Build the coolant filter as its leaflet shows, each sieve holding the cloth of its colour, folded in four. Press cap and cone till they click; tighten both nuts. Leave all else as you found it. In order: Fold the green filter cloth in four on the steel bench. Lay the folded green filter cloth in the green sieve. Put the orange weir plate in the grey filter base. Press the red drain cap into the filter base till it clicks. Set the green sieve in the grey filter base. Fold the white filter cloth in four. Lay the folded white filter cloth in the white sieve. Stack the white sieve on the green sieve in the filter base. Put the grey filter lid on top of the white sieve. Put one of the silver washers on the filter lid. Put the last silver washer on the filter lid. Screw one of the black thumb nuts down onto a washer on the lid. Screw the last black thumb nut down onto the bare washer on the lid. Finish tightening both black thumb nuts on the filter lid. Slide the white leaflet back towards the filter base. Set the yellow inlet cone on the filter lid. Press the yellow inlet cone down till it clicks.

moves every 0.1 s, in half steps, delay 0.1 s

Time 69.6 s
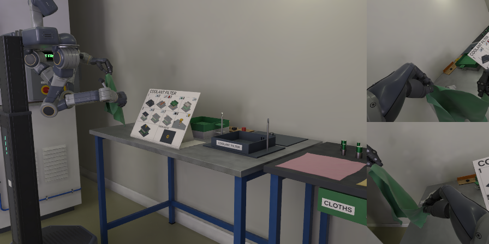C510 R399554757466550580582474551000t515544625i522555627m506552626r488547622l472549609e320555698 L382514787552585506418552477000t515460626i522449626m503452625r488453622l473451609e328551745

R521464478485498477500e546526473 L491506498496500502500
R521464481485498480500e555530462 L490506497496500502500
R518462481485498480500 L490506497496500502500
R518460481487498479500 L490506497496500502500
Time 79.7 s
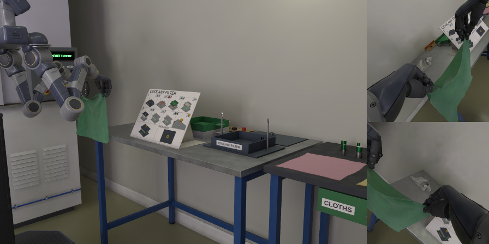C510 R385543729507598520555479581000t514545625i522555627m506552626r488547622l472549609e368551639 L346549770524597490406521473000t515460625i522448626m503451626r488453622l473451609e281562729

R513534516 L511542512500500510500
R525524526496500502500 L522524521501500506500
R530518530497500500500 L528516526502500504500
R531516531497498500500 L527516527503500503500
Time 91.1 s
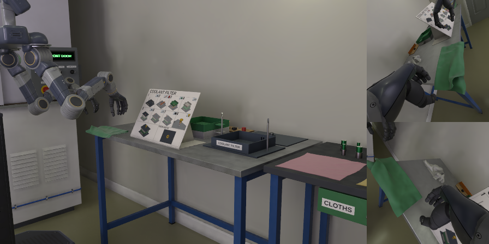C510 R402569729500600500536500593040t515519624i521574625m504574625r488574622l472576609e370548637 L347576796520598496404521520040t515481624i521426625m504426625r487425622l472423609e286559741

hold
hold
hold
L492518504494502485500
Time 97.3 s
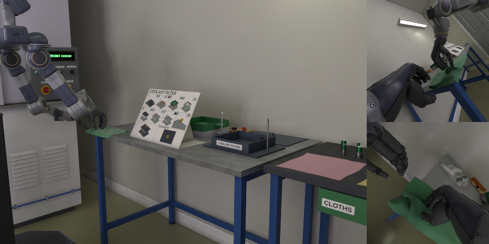C510 R363598772500600500562500579014t515531624i521562625m504559625r488559622l472561609e364555674 L341597800573565476439576521040t515481624i521426625m504426625r487425622l472423609e280560750

Rt500505500i500496500m500495500r500495500l500495500
Rt500505500i500496500m500495500r500495500l500495500
Rt500505500i500495500m500494500r500495500l500495500
Rt500505500i500495500m500494500r500495500l500494500
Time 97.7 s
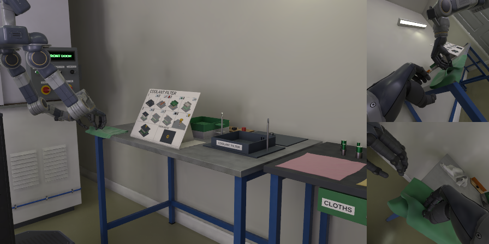C510 R363598772500600500562500579004t515537624i521557625m504553626r488553622l472555609e364554674 L341597800573564476439576521040t515481624i521426625m504426625r487425622l472423609e280560750

Rt500505500i500495500r500495500
Rt500506500i500495500m500497499
Rt500507499i500494499
Rt500507499i500494498
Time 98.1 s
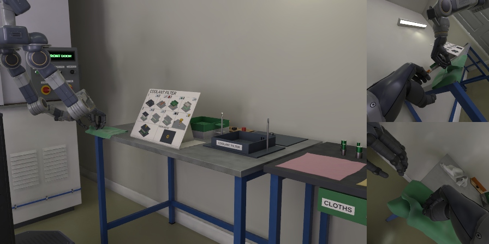C510 R363598772500600500562500579000t515539625i521553626m504549626r488547622l472549609e364554674 L341597800573565476439576521040t515481624i521426625m504426625r487425622l472423609e280560750

Rt502520492i499489496m501493497
Rt504536481i498481491m501489494
Rt507547470i497474486m502485491
hold
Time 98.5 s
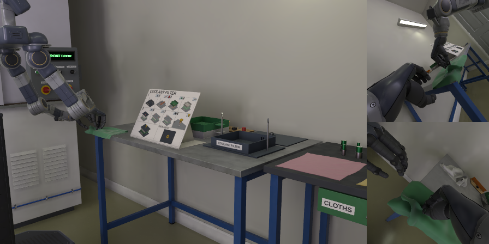C510 R363597772500600500562500579000t515541625i521551626m505548626r488547622l472549609e364554674 L341597800573565476439576521040t515481624i521426625m504426625r487425622l472423609e280560750

hold
Rt507541473
Rm501490494
hold
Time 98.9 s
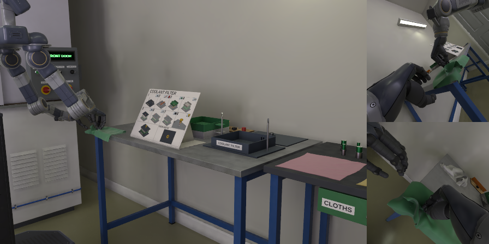C510 R363598772500600500562500579000t514546624i521551626m504544624r488547622l472549609e364554674 L341597800573564476439576521040t515481624i521426625m504426625r487425622l472423609e280560750

hold
R498492499e507494504
R500482500e509492505
R501478498e509494505
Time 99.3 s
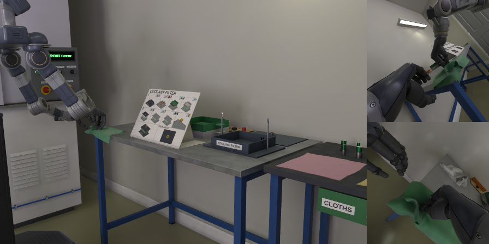C510 R363597772500600500562500579000t514548623i522551626m505545624r488547622l472549609e365554674 L341597800573565476439576521040t515481624i521426625m504426625r487425622l472423609e280560750

R498478499t507537475m501489493
R498480499
R500478500
R501478498t501494502i499499500m500504501r500502500l501501500
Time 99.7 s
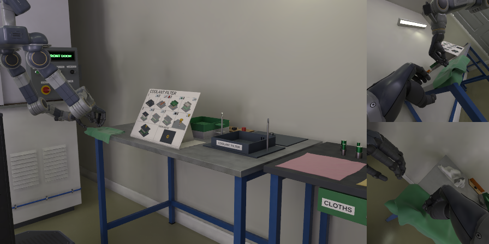C510 R364593772500600500562500579000t514549622i522551626m504545624r488547622l472549609e366553675 L341597800573564476439576521040t515481624i521426625m504426625r487425622l472423609e280560750

R501478498m500506501r500504500l501504500
R500480500
R498482499t500499500i500496499m500504501l500503500
R498488499t501506497i499492497m500502501
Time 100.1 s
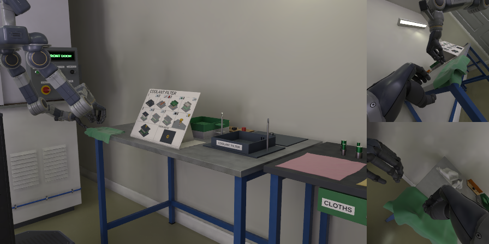C510 R364588772500600500562500579000t515547623i522554627m504547624r488550622l473552609e367552676 L341597800573565476439576521040t515481624i521426625m504426625r487425622l472423609e280560750

Rt500504498i500493498
Rt500500499i499496498m499503501
Rt499497500i500497499m499504502
Rt499496500i500498499
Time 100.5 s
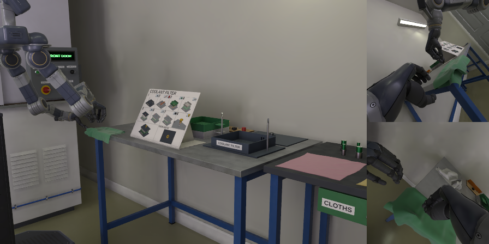C510 R364587772500600500562500579000t514547622i522552626m504547624r488550622l473553609e368552676 L341597800573564476439576521040t515481624i521426625m504426625r487425622l472423609e280560750

Ri500499500
R500498497t499498500m499504502
Rt499499500
R500500497
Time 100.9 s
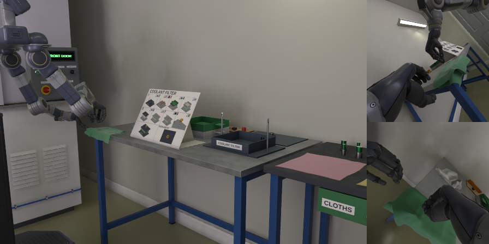C510 R364587772500600500562500579000t514546622i523552626m503547624r488550622l473553609e368552676 L341597800573565476439576521040t515481624i521426625m504426625r487425622l472423609e280560750

Rm499504502
Ri500499500
hold
L498500499492498501500t499494500i500504500m500505500r500505500l500504500
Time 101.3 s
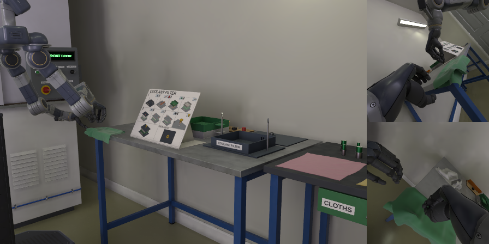C510 R364587772500600500562500579000t513545622i523552626m502551626r488550622l473553609e368552676 L341597800573565476439576521040t515481624i521426625m504426625r487425622l472423609e280560750

L496502499479494506500
Rt501500500i500499500 L494502498471492510500t500495500i500504500l500505500
L493502496468490510500t500496499
Rm500499500 L493502496468490510500t501486497i500507499m500504499
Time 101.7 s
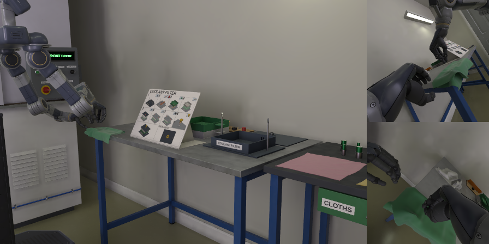C510 R364587772500600500562500579000t513544622i523552626m502551626r488550622l473553609e368552676 L340598799571563468434575505030t515475624i521430625m504430625r487430622l472428609e280561750

L493504496467490512500t500497499i500501500m500501499e505498497
L494504498467490512500t500503501m499500500
Rt501501500m501499499 L494504498468492510500m500498501
Ri499499500 L493504496468492510500t500505501
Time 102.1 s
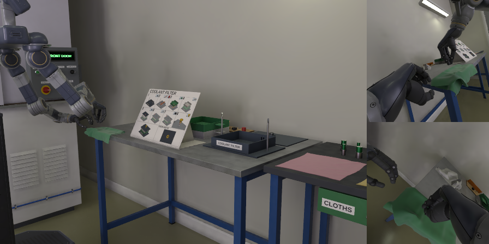C510 R364587772500600500562500579000t513544622i523551626m502551626r488550622l473553609e368552676 L339599799568560458429568482025t515472624i521432625m504432625r487430622l472429609e281561748

L493504496468490510500
L494504498468490510500
L494502498468490510500
L493504496468490510500
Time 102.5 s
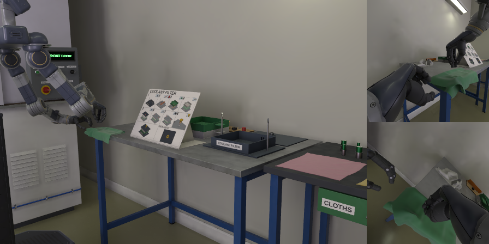C510 R364587772500600500562500579000t513544622i522551626m503551626r488550622l473553609e368552676 L338599798567554448426555461029t515475624i521432625m504431626r487430622l472429609e280561747

L493504496468492510500
L493504496468492510500
Rm500498499 L494504498468490510500
L493504496468490510500
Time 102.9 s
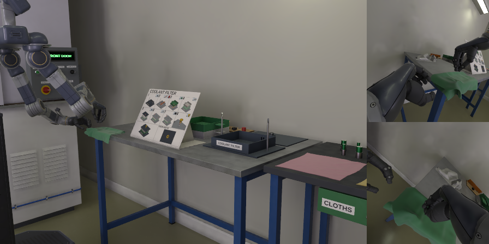C510 R364587772500600500562500579000t513544622i522551626m503551626r488550622l473553609e368552676 L336600798567545441426537444029t515475624i521432625m504431626r487430622l472429609e279562745

L493504496468490510500
L493506496468490510500
Rm501499499 L494506495468492510500
L494504495468492510500
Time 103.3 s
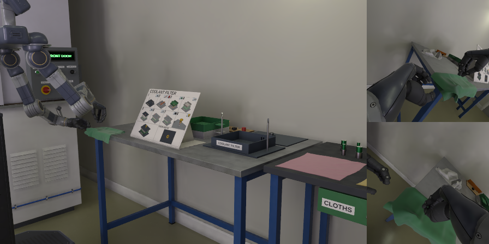C510 R364587772500600500562500579000t513544622i522551626m503550625r488550622l473553609e368552676 L335602797568534435428513431029t515475624i521432625m504431626r487430622l472429609e278563742

Rt501502499 L493504496468490510500
L493504496468490510500
Rt501502500 L491504495468492510500e502500494
L491504495468492510500e504500495
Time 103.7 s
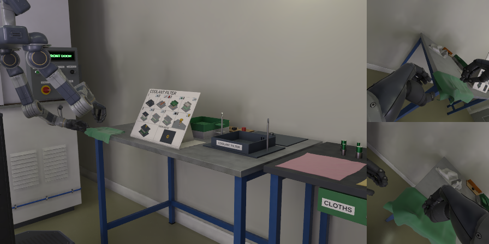C510 R364587772500600500562500579000t514544622i522552626m504551625r488550622l473553609e368552676 L334602796570524433433492426029t515475624i521432625m504431626r487430622l472429609e276563740

L494504495468490510500
L494504495467490512500
Rt501501499 L491504495468492510500
L491506495468492510500
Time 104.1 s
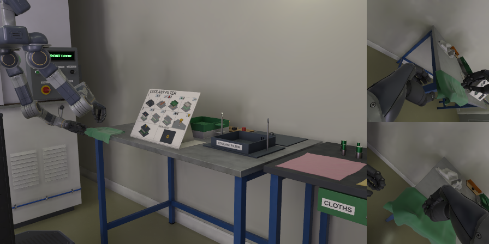C510 R364587772500600500562500579000t514544623i522552626m504551625r488550622l473553609e368552676 L332603796574512434441466427029t515475624i521432625m504431626r487430622l472429609e276564738

L492506494468490510500
L494504495468490510500
L492504494468492510500
L496504489475494508500
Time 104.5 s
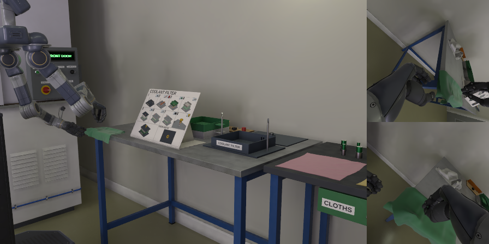C510 R364587772500600500562500579000t514544622i522552626m504551625r488550622l473553609e368552676 L331604795578502437449444435029t515475624i521432625m504431626r487430622l472429609e274564736

L505506481
L512506473497500500500
L513506472
L513506472e487502479
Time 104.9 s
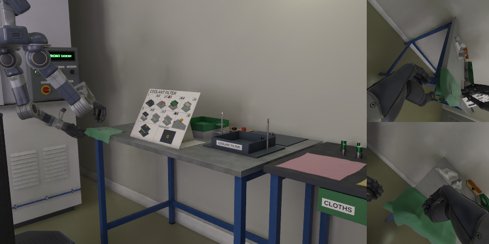C510 R364587772500600500562500579000t514544622i522552626m504551625r488550622l473553609e368552676 L332605791579500438451439437029t515475624i521432625m504431626r487430622l472429609e272565733

L513506472e487502479
L508504478e487502484
L502502488e495500493
Rt501502500
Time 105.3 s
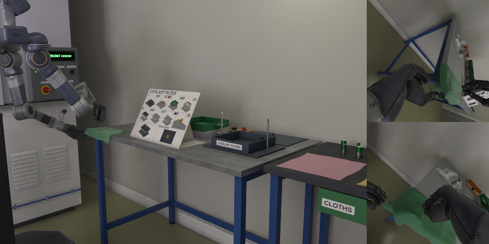C510 R364587772500600500562500579000t514544622i522552626m504551625r488550622l473553609e368552676 L335607786579500438451440437029t515475624i521432625m504431626r487430622l472429609e268565729

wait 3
L500498497
L501498496
hold
hold
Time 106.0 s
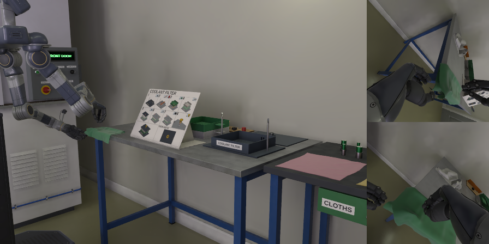C510 R364587772500600500562500579000t514544623i522552626m504551625r488550622l473553609e368552676 L335607786579500438451440437029t515475624i521432625m504431626r487430622l472429609e268565729

hold
L505500491
L513500485
L517500480
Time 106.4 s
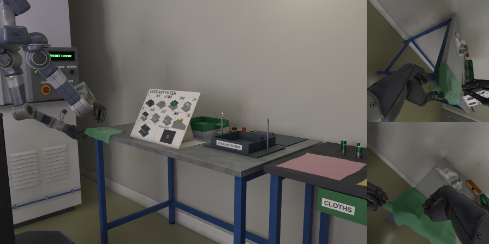C510 R364587772500600500562500579000t514544623i522552626m504551625r488550622l473553609e368552676 L336607785579500438451440437029t515475624i521432625m504431626r487430622l472429609e268565728

L517500480
L517500483
L516500484
L509500489
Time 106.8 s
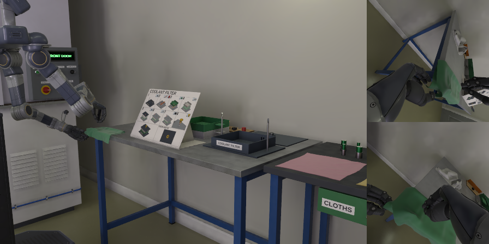C510 R364587772500600500562500579000t514544623i522552626m504551625r488550622l473553609e368552676 L340607781579500438451440437029t515475624i521432625m504431626r487430622l472429609e268565725

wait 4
L497500497
hold
hold
L498498499
hold
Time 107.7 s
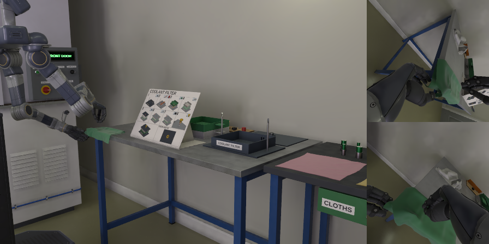C510 R364587772500600500562500579000t514544623i522552626m504551625r488550622l473553609e368552676 L341608781579500438451440437029t515475624i521432625m504431626r487430622l472429609e268565725

hold
Lt500495500i500504500m500506499r500505500l501505500
Rt501501499
Lt500495500r500505500l500505500
Lt500496500i500504500m500504500r500505500l500505500
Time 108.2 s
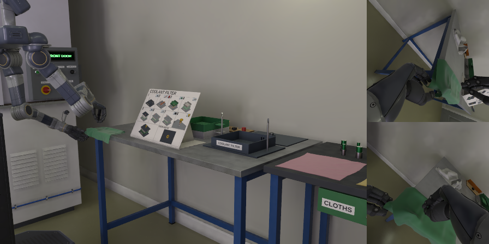C510 R364587772500600500562500579000t514544622i522552626m504551625r488550622l473553609e368552676 L341608781579500438451440437022t515472624i521434625m504435625r487434622l473432609e268565725

Lt500496500i500504500m500504500r500505500l500505500
Lm500504500r500505500l500506500
Lt500496500i500504500m500504500r500505500l500506500
Lt500496500i500504500m500504500r500505500l500506500
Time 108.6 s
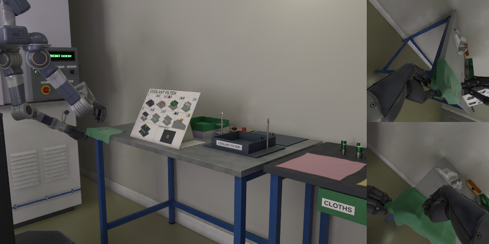C510 R364587772500600500562500579000t514544622i522552626m504551625r488550622l473553609e368552676 L341608781579500438451440437012t515467624i521439625m504440625r487440622l472439610e268565725

Lt500496500i500504500m500504500r500505500l500506500
Lt500496500i500504500m500504500r500505500l500506500
Rt501502500 Lt500496500i500504500m500504500r500505500l500506500
Lt500496500i500504500m500504500r500505500l500506500
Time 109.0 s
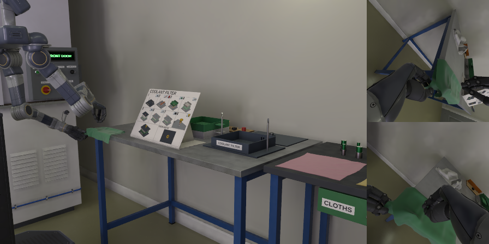C510 R364587772500600500562500579000t514544622i522552626m504551625r488550622l473553609e368552676 L341608781579500438451440437004t515463624i521443625m504444625r487446622l472446610e268565725

Lt500495500i500505500m500505500r500506500
Lt500495500i500505500m500505500
Lt500494500i500506499m500505500
Lt500493499i500507498
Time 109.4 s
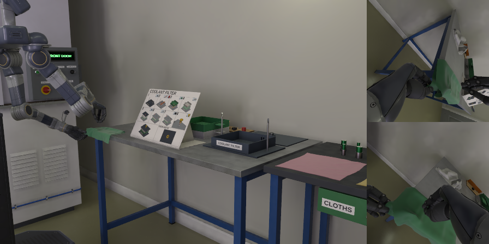C510 R364587772500600500562500579000t514544622i522552626m504551625r488550622l473553609e368552676 L341608781579500438451440437000t515460625i521446626m504449626r487452622l472451610e268565725

Lt500488495i499508497m500503498
Lt503470486i498517493m501508495
Lt506456475i497525488m501512493
Lt507454471i498527486m501513493
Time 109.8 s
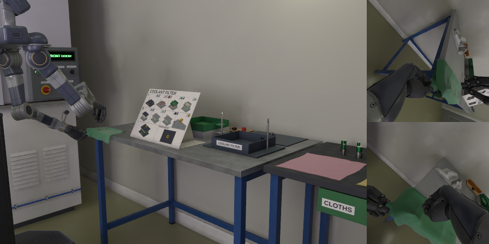C510 R364587772500600500562500579000t514544623i522552626m504551625r488550622l473553609e368552676 L341608781579500438451440437000t515459625i521448626m504451625r487453622l472452610e268565725

hold
hold
Lt508459473
Lm501516491
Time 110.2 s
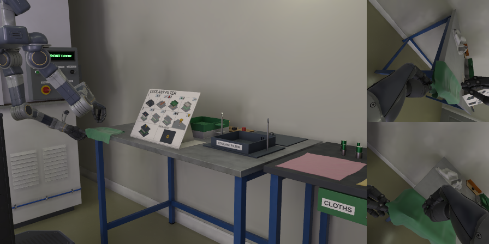C510 R364587772500600500562500579000t514544622i522552626m504551625r488550622l473553609e368552676 L340608781579500438451440437000t513452623i522447626m504448627r487453622l472452610e268565725

Lt509461475
hold
hold
Lm500518489
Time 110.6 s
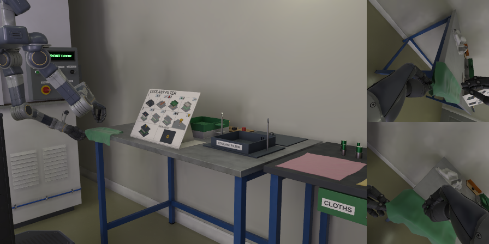C510 R364587772500600500562500579000t514544623i522552626m504551625r488550622l473553609e368552676 L340608781579500438451440437000t513452623i522447626m505446628r487453622l472452610e268565725

hold
hold
hold
hold
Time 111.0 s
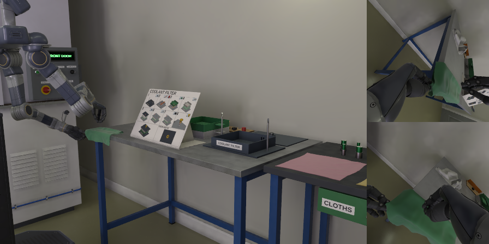C510 R364587772500600500562500579000t514544622i522552626m504551625r488550622l473553609e368552676 L341608781579500438451440437000t513451623i522447626m504446628r487453622l472452610e268565725

hold
hold
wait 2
R514480480500496500500t501501500r500501500 L496480499509502502500
R530460460500492500500t501496500i501504500m500503500r500505500l499505500 L494462501516504503500
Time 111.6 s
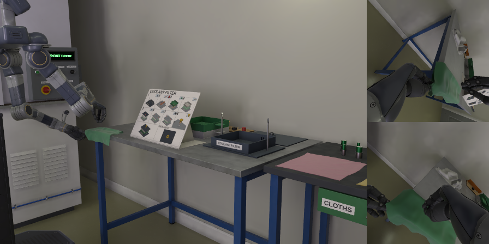C510 R364586772500600500561500579000t514544623i522552626m504551625r488550622l473553609e368552676 L340607781579500438451440437000t513451623i522447626m504446628r487453622l472452610e268565725

R535452451500490500500t500485501i500513501m499513501r500508500l499508500 L494456498519506502500
R533456454500492500500t500479501i501514500m499516500r500518500l499514500 L496454499522504502500
R528468463502494504500t500482501i500516500m500514500l500515500 L504446498527506504500
R520480470505498509500i499510499m501509499r500510500e504502464 L511434496532508505500t509463475
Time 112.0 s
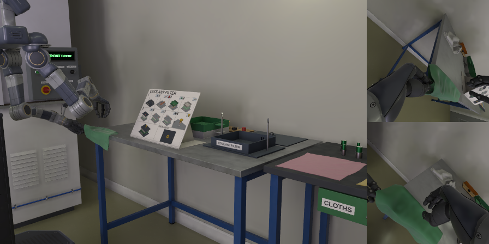C510 R372577762500600501556500583020t514529624i523564626m503564626r488563622l472563609e370552668 L340598781576513437450449430000t512450622i522447626m504445628r487453622l472452610e268564721

R517486473507500511500i499505500m501504500r500504500l501506500 L514428496533508504500
R516486471507498511500i499501500 L514428493534508502500
R514484473507498511500t501500500 L514430493536510504500
R517484473505500509500 L514430493535510505500e483504504
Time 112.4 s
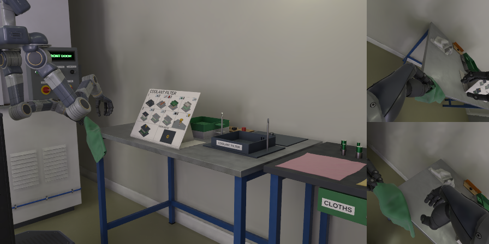C510 R376573756491599506555500583033t514522624i522571626m504570625r488570622l472572609e369554658 L343581780571534438446469421000t512450622i522447626m504445628r487453622l472452610e269563717

R517486473505500509500t501501501i499499499 L514428493535508505500e478506511
R514486473507498511500 L514428493533508504500
R514486473507498511500 L514430493533508504500
R517486473507500511500 L512432495535508505500
